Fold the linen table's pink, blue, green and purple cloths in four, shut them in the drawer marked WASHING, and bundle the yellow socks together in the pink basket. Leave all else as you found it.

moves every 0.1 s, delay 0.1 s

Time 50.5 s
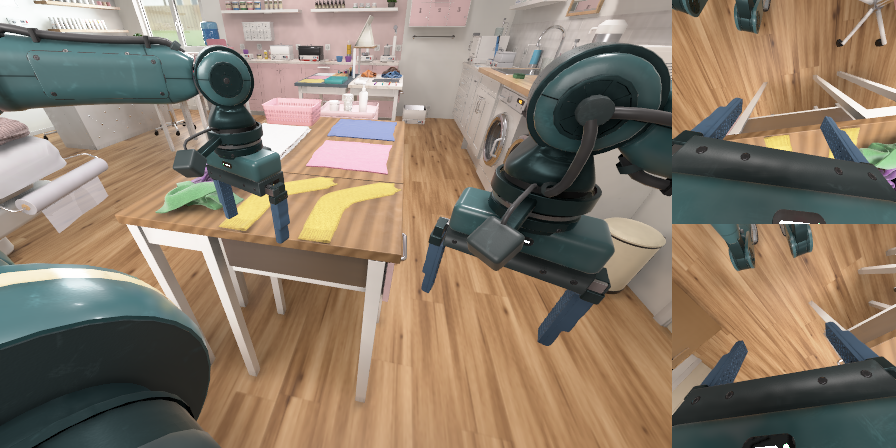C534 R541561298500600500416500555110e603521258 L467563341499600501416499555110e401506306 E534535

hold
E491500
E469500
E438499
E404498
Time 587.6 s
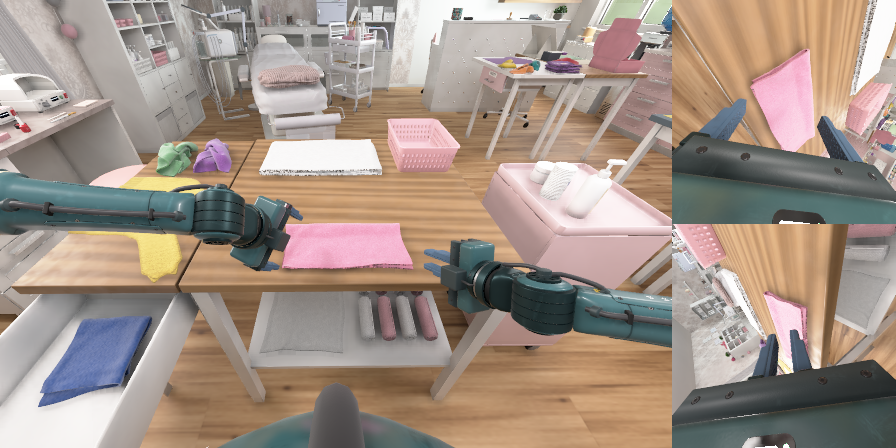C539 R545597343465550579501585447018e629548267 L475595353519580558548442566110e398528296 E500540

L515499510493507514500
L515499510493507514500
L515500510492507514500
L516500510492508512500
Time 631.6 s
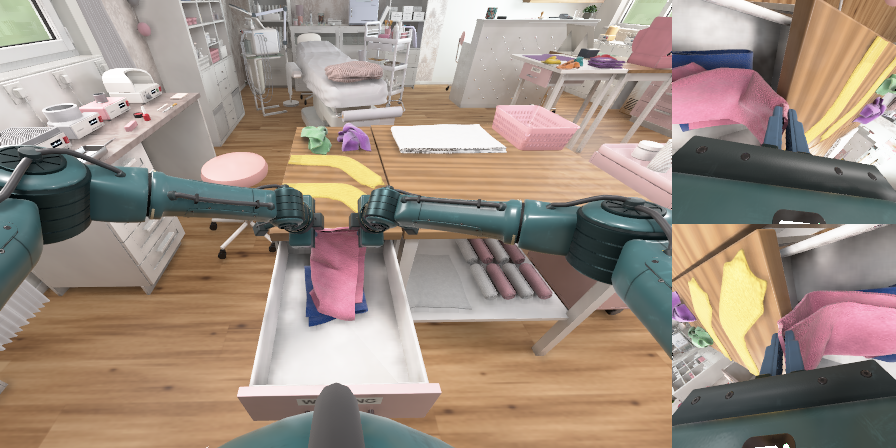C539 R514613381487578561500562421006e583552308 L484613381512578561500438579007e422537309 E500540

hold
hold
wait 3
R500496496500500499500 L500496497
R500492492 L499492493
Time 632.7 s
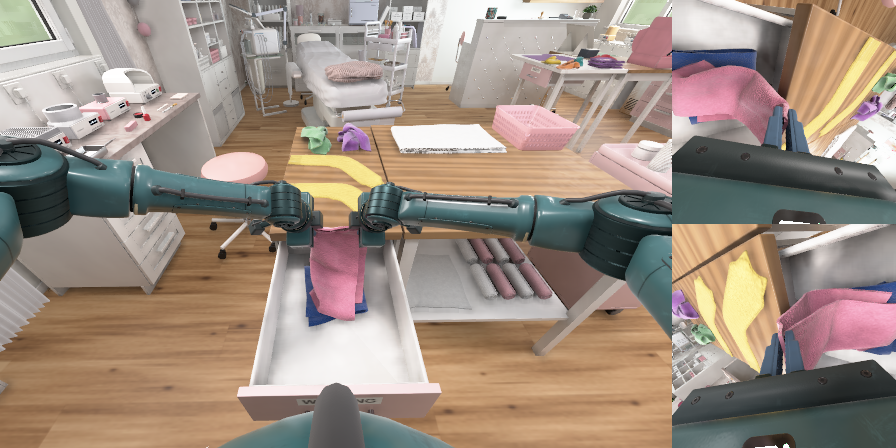C539 R514606375488578561501562421006e587548307 L484606375512578561500438579007e418533307 E500540

R499483485 L499484485e493486496
R499484485 L499484485
R500484486 L499484485
R500483486 L500483485
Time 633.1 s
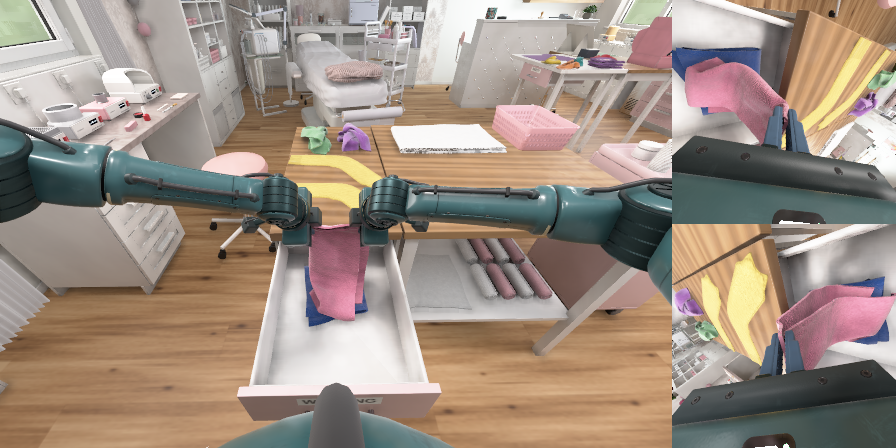C539 R514599368488578561501562421006e590544306 L484599369512578561500438579007e415527305 E500540

R499483486 L500483485
R499484486 L500483485
R499484486 L500483486
R500483487 L500483486
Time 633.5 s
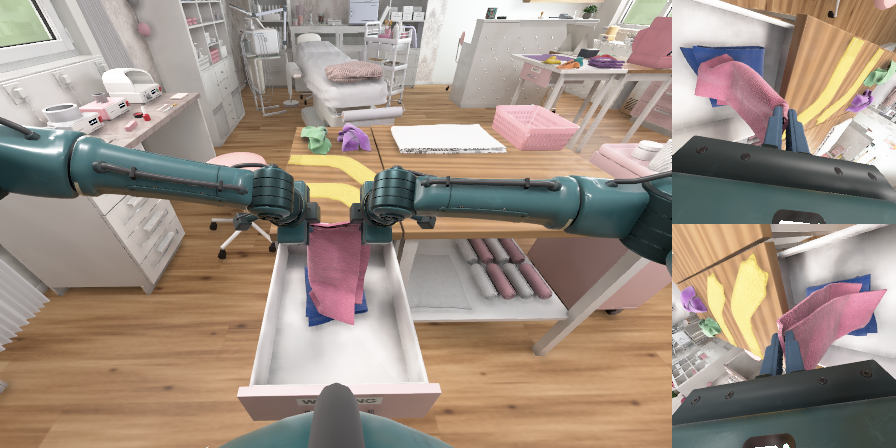C539 R514592362488578561501562421006e592541306 L484592362512578561499438579007e412523303 E500540

R500482487 L500483486
R500482487 L499483486
R499483487 L500483486
R499483487 L500483486e496486494
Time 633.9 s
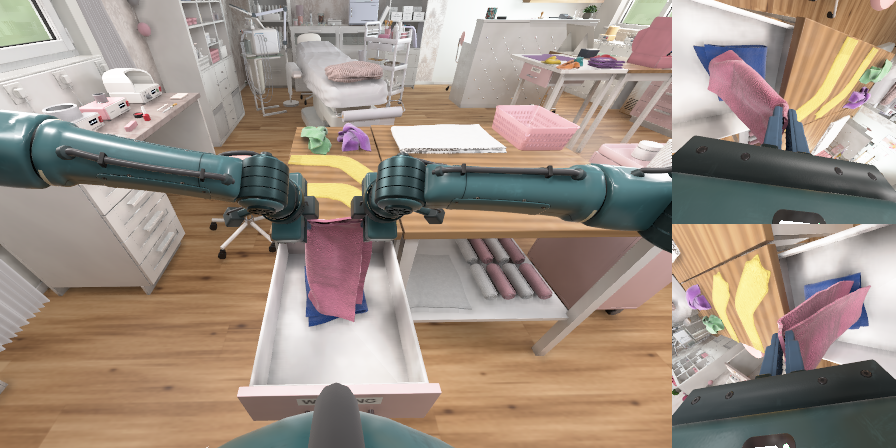C539 R514584357488578561501562421006e594537305 L484584356512578561499438579007e409519301 E500540

R500483487 L500484485
R500484486 L499484484
R499486485e503489498 L500486483
R499487485 L500487482
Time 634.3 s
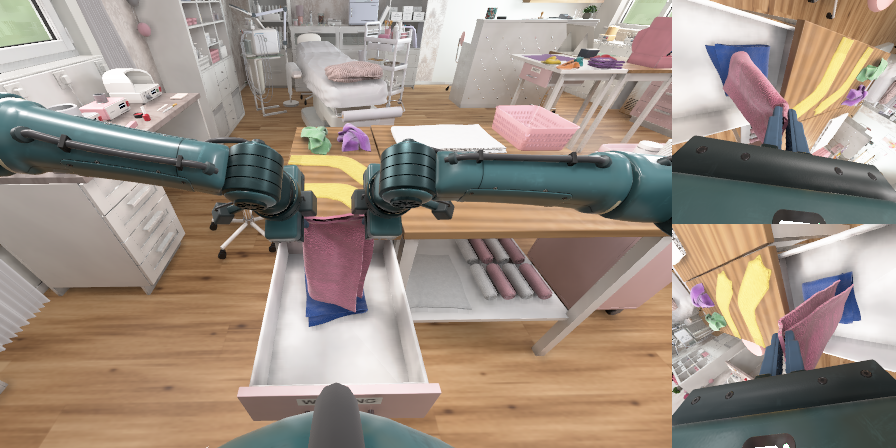C539 R514578350488578561501562422006e595533304 L484578349512578561499438579007e408514298 E500540

R500489484 L500489481
R500490483 L499490480
R500491483 L500491480
R499492484500500501500 L500493480
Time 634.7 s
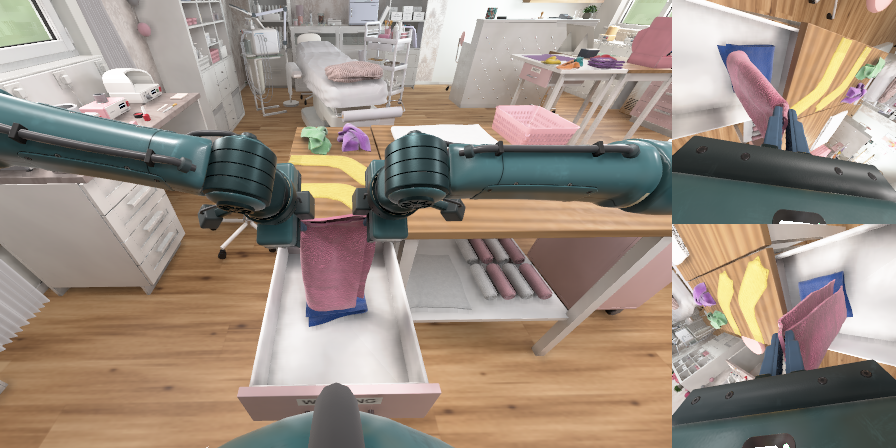C539 R514573343488578561501562421006e596530303 L484573341512578561499438579007e406511296 E500540

R500495487 L500495483
R500497491 L499497489
R500499495 L500498495
hold
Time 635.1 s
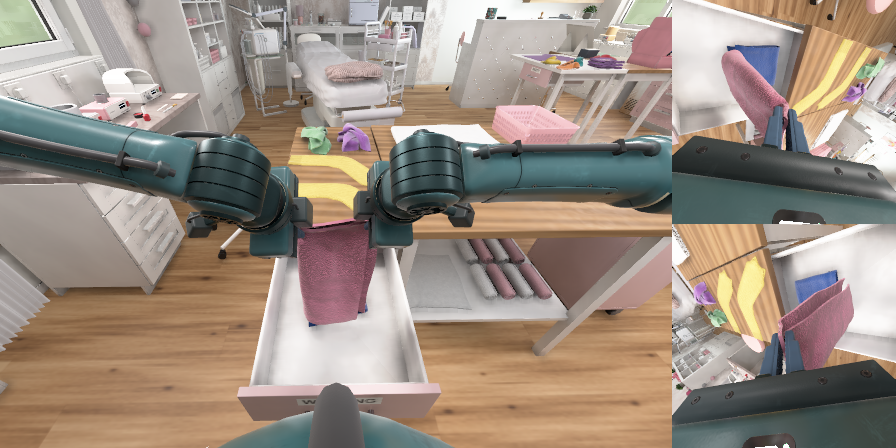C539 R514572339487578562501562422006e597530303 L484572336512578561499438579007e405510295 E500540

R500500500
hold
hold
hold
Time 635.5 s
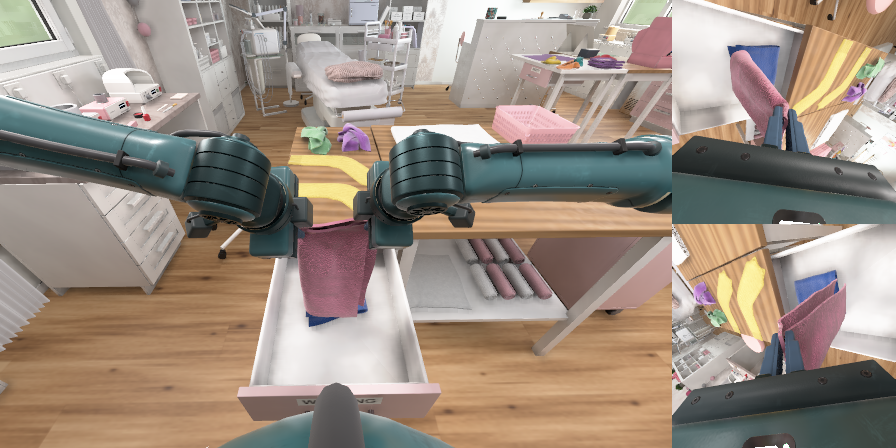C539 R514572339488578561501562422006e596529303 L484572336512578561499438579007e405509295 E500540

hold
hold
hold
hold
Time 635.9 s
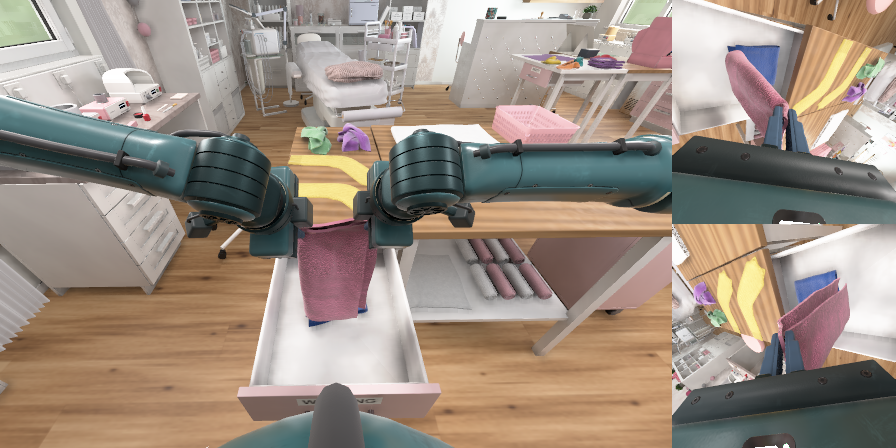C539 R514572339488578561501562422006e596529303 L484572336512578561499438579007e405509295 E500540

hold
hold
hold
hold
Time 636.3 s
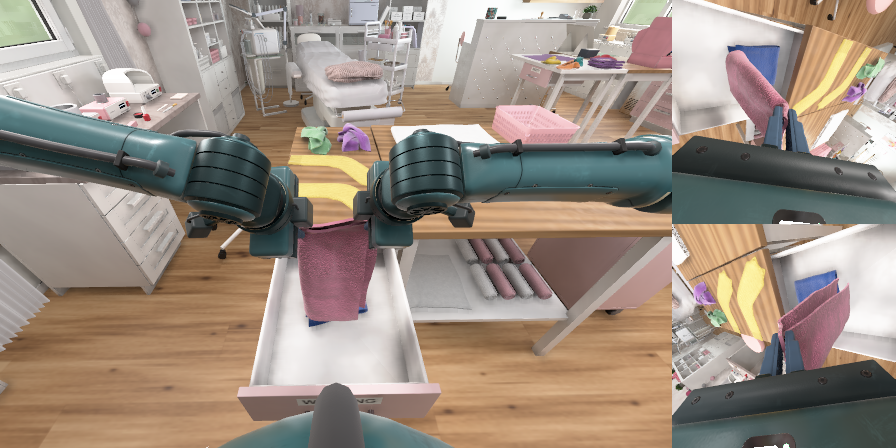C539 R514572339488578561501562422006e596529303 L484572336512578561499438579007e405509295 E500540

hold
hold
hold
hold
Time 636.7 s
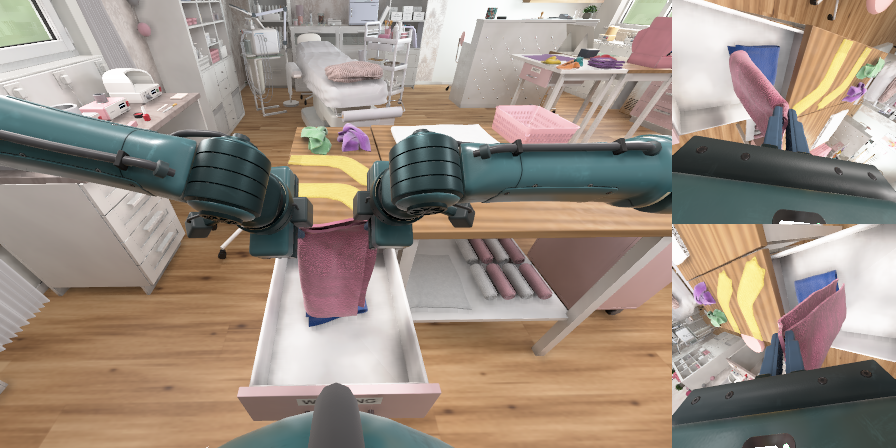C539 R514572339488578561501562422006e596529303 L484572336512578561499438579007e405509295 E500540

hold
hold
hold
hold
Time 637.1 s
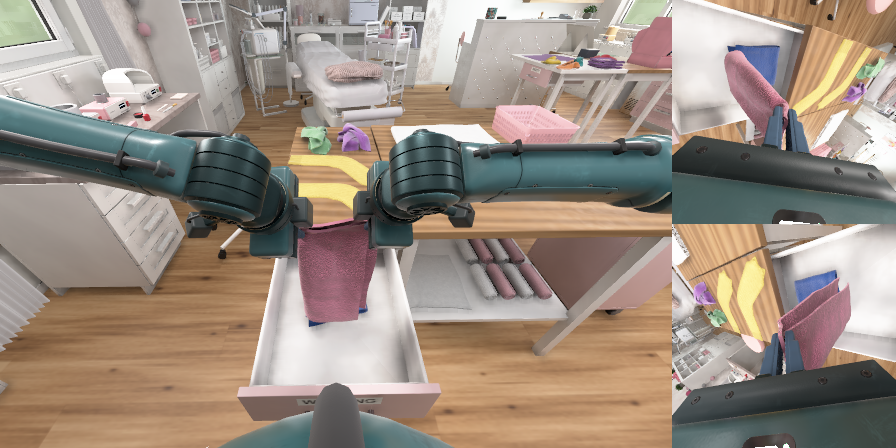C539 R514572339488578561501562422006e596529303 L484572336512578561499438579007e405509295 E500540

hold
hold
hold
hold
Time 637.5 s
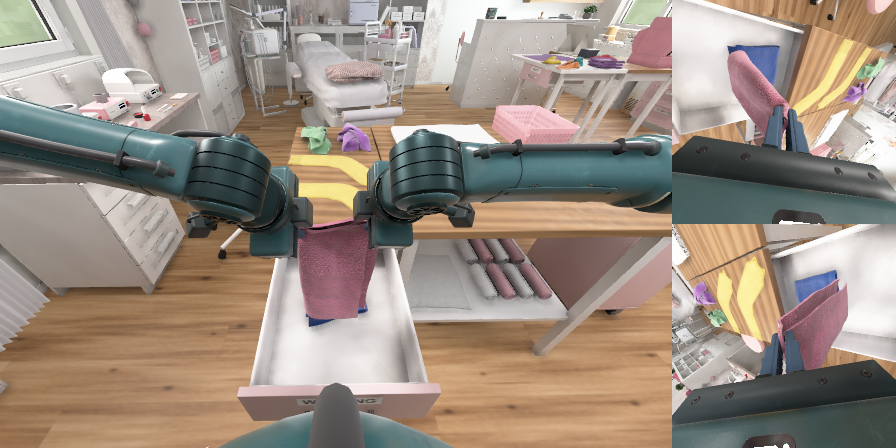C539 R514572339488578561501562422006e596529303 L484572336512578561499438579007e405509295 E500540

hold
hold
hold
hold
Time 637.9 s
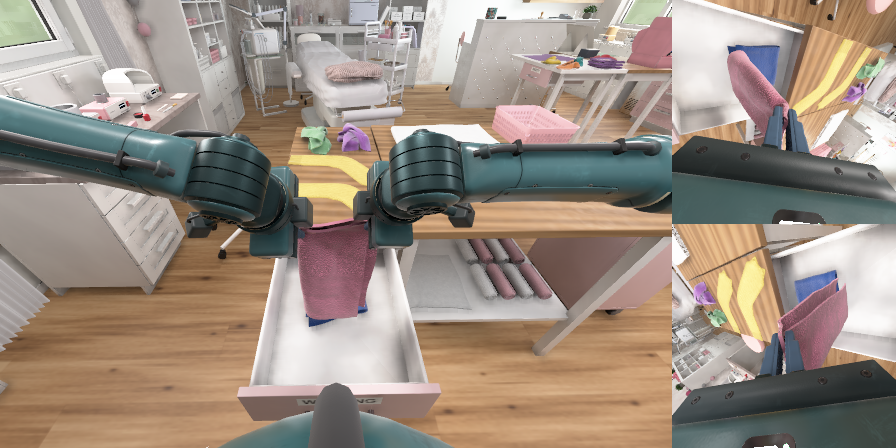C539 R514572339488578561501562422006e596529303 L484572336512578561499438579007e405509295 E500540

hold
hold
hold
hold
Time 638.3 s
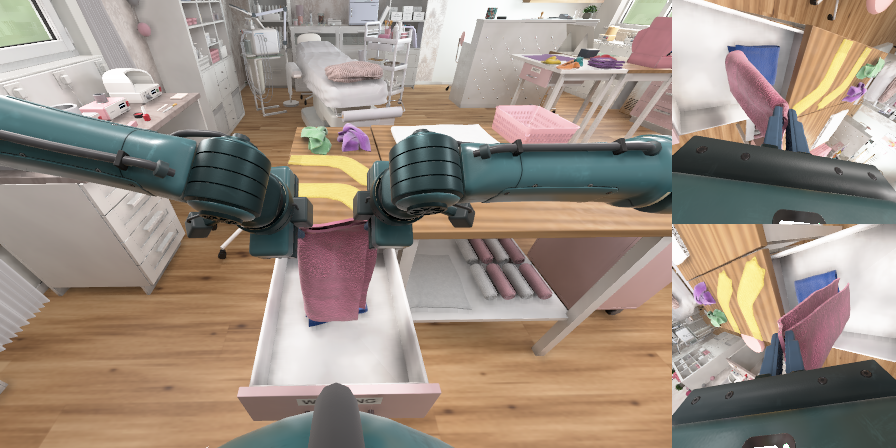C539 R514572339488578561501562422006e596529303 L484572336512578561499438579007e405509295 E500540

hold
hold
hold
hold
hold
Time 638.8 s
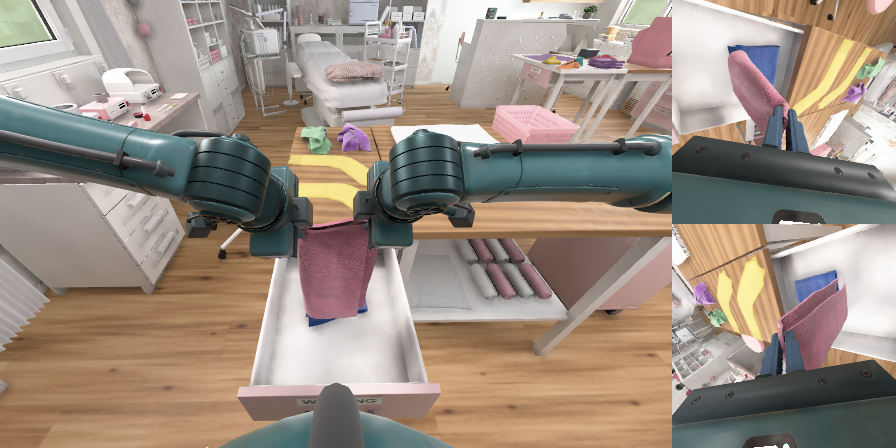C539 R514572339488578561501562422006e596529303 L484572336512578561499438579007e405509295 E500540

hold
hold
hold
hold
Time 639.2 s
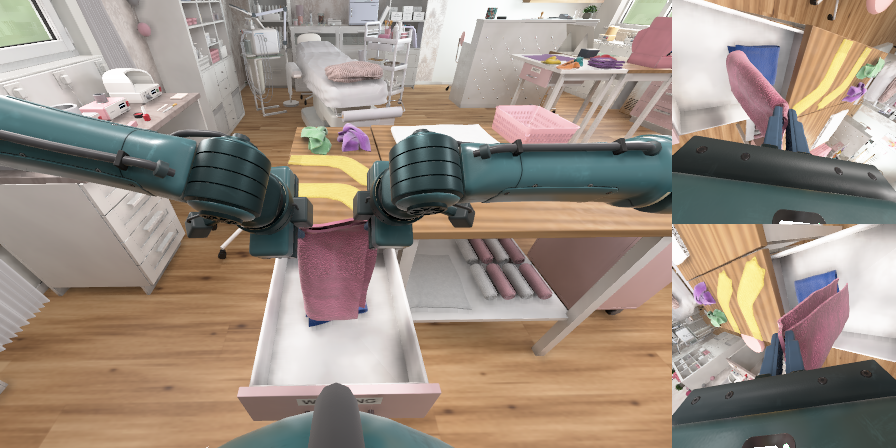C539 R514572339488578561501562422006e596529303 L484572336512578561499438579007e405509295 E500540

hold
R500504501 L500504500500501501500
R500508502 L500508501
R501513503499500500500 L500512503e503503503
R501514505 L500514506
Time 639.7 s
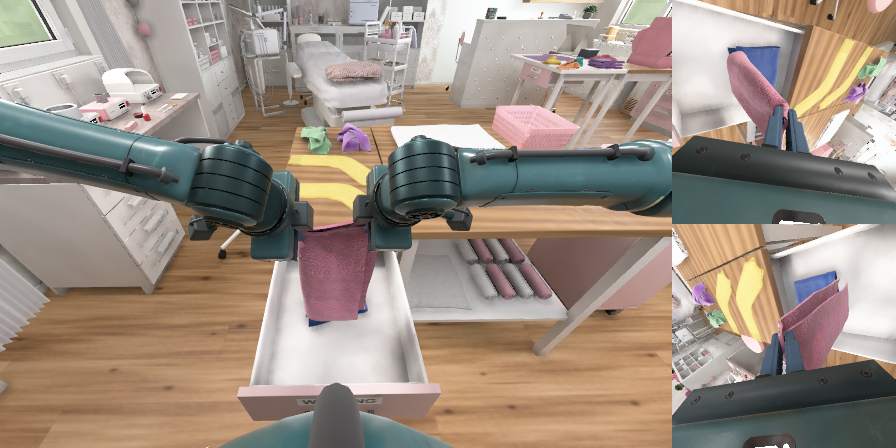C539 R514575340488578561501562421006e596531303 L484575336512578561500438579007e406510296 E500540

R501513508 L500514509
R501511510 L500511511
R500509512 L500507514
R500506514 L500505515
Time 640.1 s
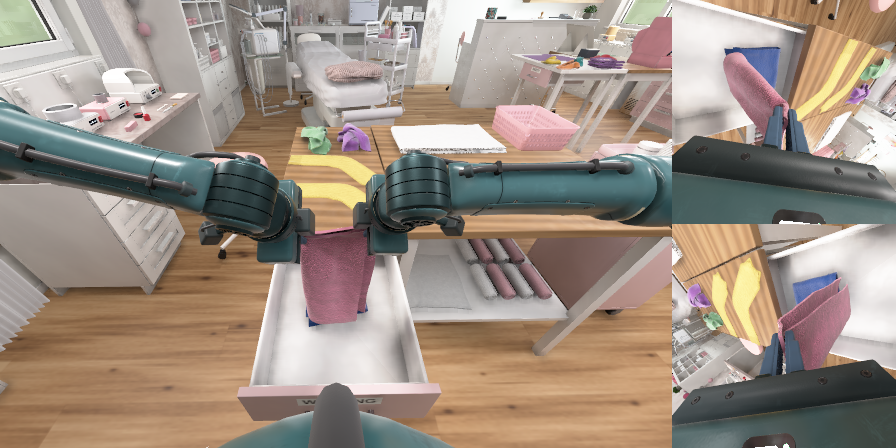C539 R514580344487578561501561421006e596534303 L484579341512578561500438579007e407513298 E500540

R500504514 L500504516
R500503514 L500503516
R501503514 L500503517
R501504514e498500501 L500504517
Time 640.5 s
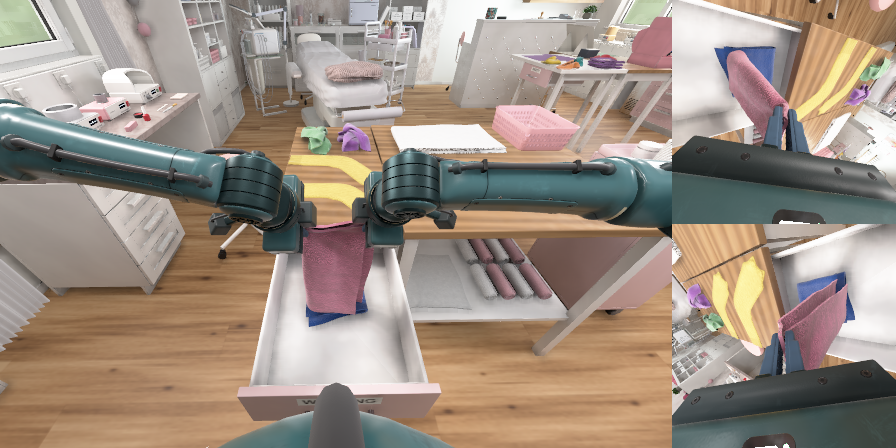C539 R514581350488579561501561421006e596535304 L484581348512578561500439579007e408515299 E500540

R500505514e496500502 L501505516
R500505514e496501502 L501506515
R500507514 L500506515
R501508513 L500507515
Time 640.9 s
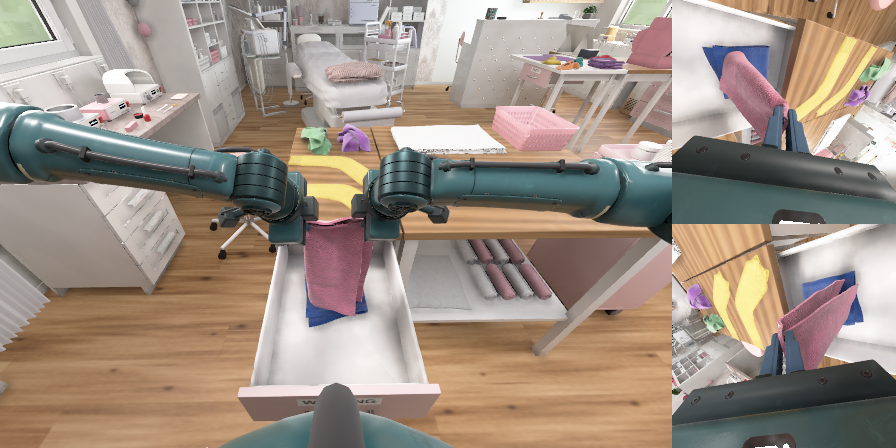C539 R514584356488579561501561421006e594536305 L484584355512578561500439579007e409518301 E500540

R501507513 L500507515
R501508513 L500508514e507503504
R500508513 L500509514
R500508512 L500508514
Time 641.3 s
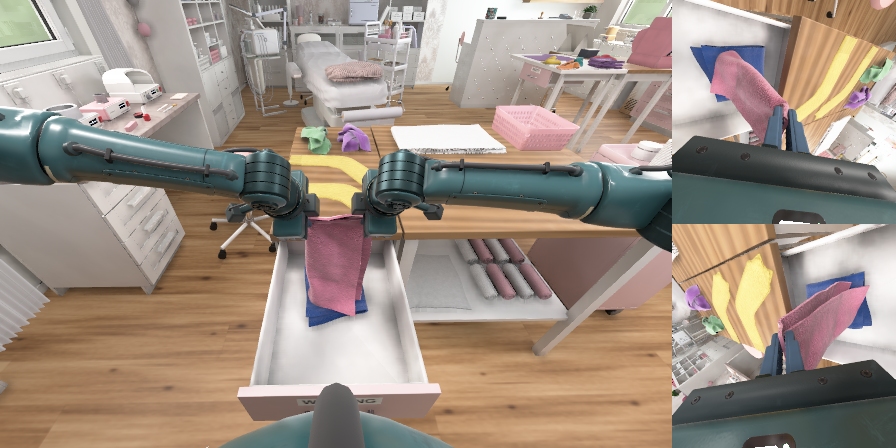C539 R514587362487579561501561421006e593538305 L484587361512578561501438579007e411519302 E500540

R500507509 L500507511
R500506506 L500505507
L500502503
L500500501
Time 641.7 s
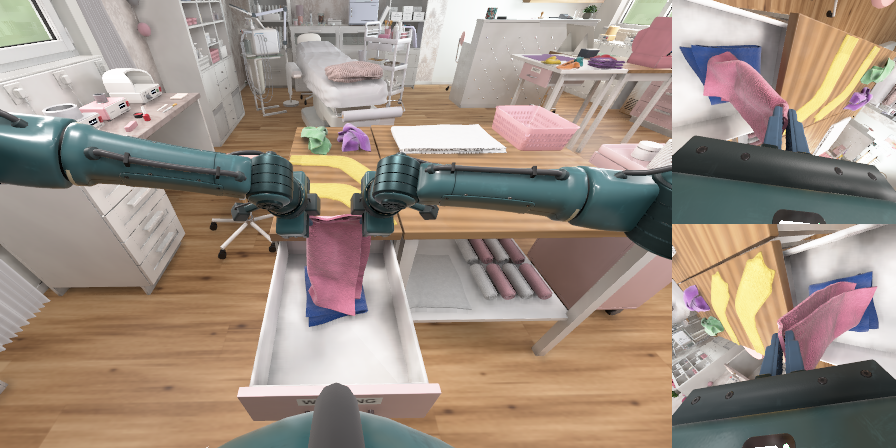C539 R514590365487578561501561421006e592540306 L484589365512578561501438579007e413521303 E500540

hold
hold
L500500500
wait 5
R500495499 L500495499
R500490498 L500490497
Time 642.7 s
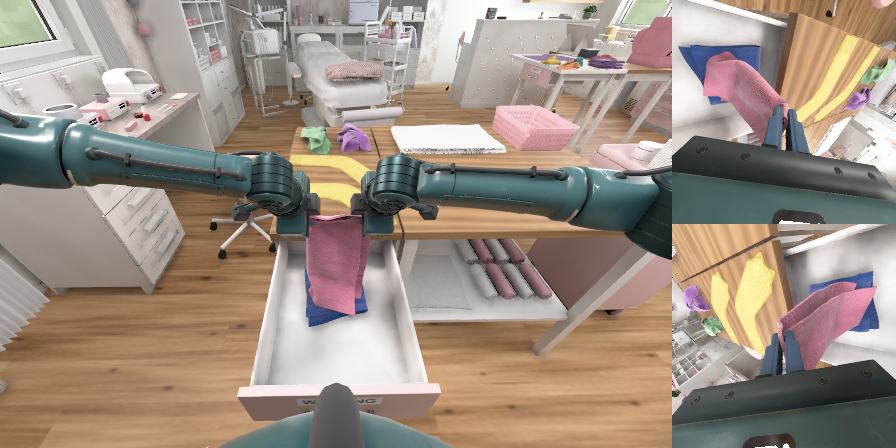C539 R514589365487578561501561421006e592539306 L484589365512578561501438579007e412521303 E500540

R500484496 L500484494
R500481494 L500482492
R500480492 L500481492500499500500
R500481491 L500481491
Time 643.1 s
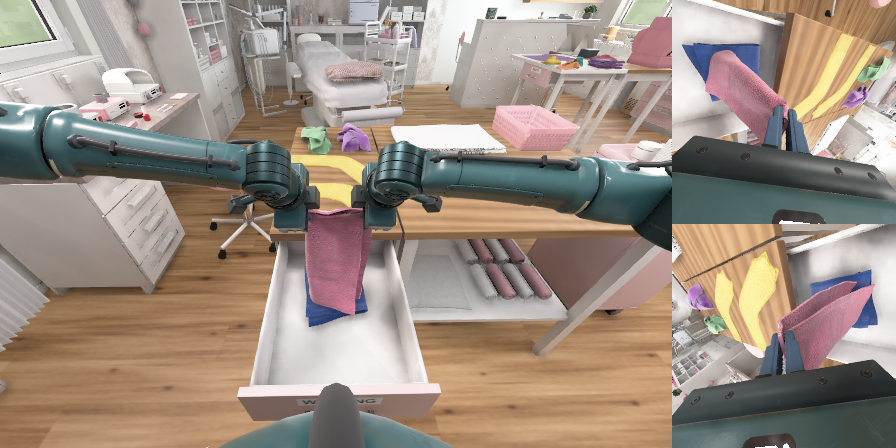C539 R514582363487578561501561421006e593536305 L484582362512578561500438579007e411517301 E500540

R500482490 L500482488
R500483488 L500483486e496487493
R499488485e502489498 L500488483499500500500e497489494
R500492483499501500500 L500492481e496492495
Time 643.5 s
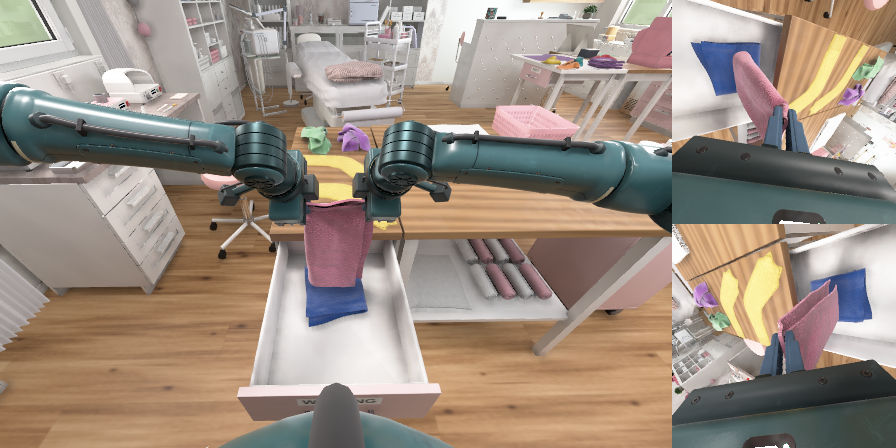C539 R514575358487578561501561421006e594532304 L484575357511578561500438579007e409512299 E500540

R500495481 L500495480498500500500e496493495
R500497480498500500500 L500497479
R499497479 L500498478498500500500
R499497479 L500498478
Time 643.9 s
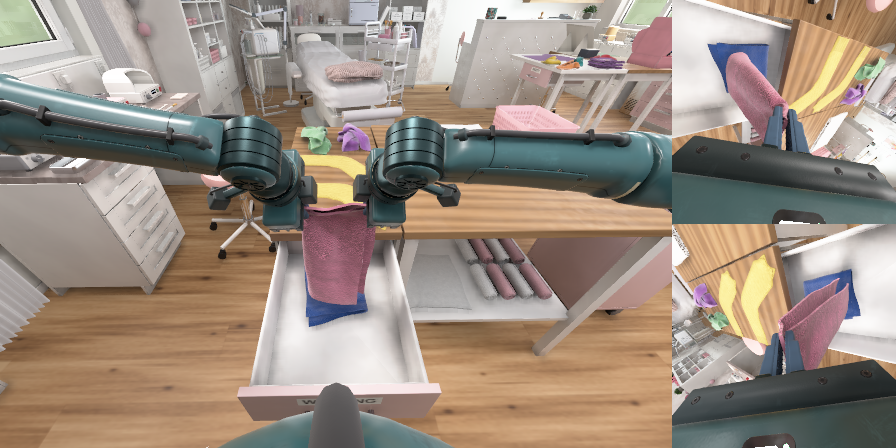C539 R515573350488579559500560420006e596530303 L484573348512579560499440580007e407510297 E500540

R499498479499500500500 L499498478498500500500
R500499479498500500500 L500498479
R499499479498500500500 L500499479
R499499479 L500499478499500500500
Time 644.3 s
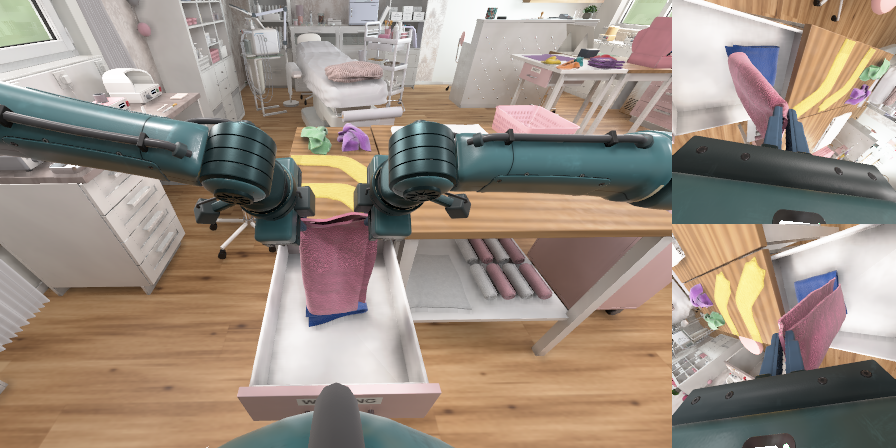C539 R514572340488580558500559419006e597529303 L485572339512580558499441581007e406509295 E500540

R499498479498500500500 L499499478498500500500
R500499479 L500499478
R500499479498500500500 L500500478498500501500e502494498
R500501479 L500501479498500501500e502493498
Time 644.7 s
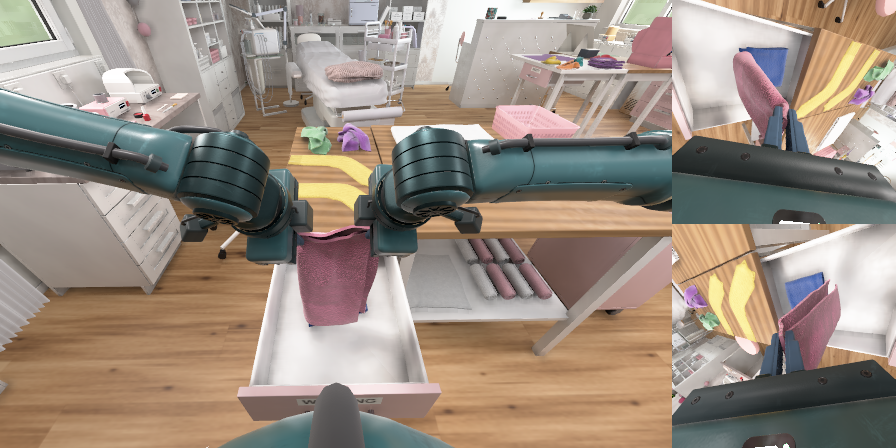C539 R515572331488582557500557418006e597528303 L485572329512581557499443582007e406507294 E500540

R499507482499500500500 L500507482e502498501
R499514487 L500514487499500500500e503503504
R500514492 L500515492
R500511495 L500511495
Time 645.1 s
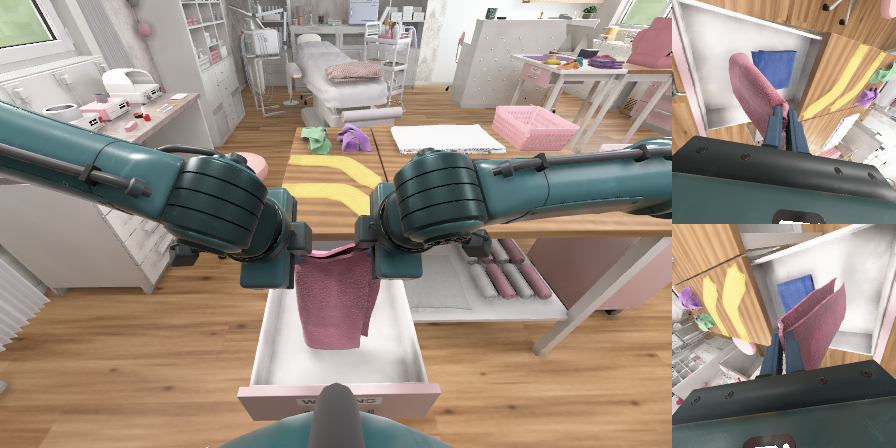C539 R514575325488582556500556417006e596530303 L485576322511582555499444583007e407507295 E500540

R500506497 L500505497
hold
hold
hold
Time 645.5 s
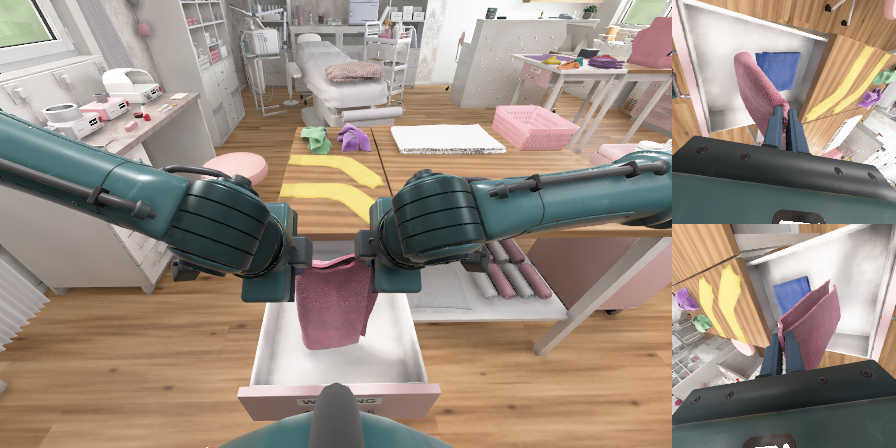C539 R515578323488582556500556417006e596531303 L485578321511582555499444583007e407508296 E500540

hold
hold
hold
hold
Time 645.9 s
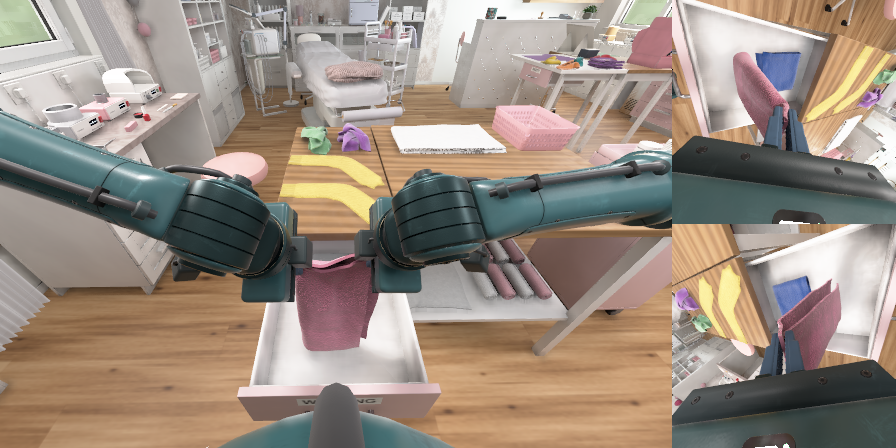C539 R514577323488582556500556417006e596531303 L485578321511582555499444583007e407508296 E500540

hold
hold
hold
hold
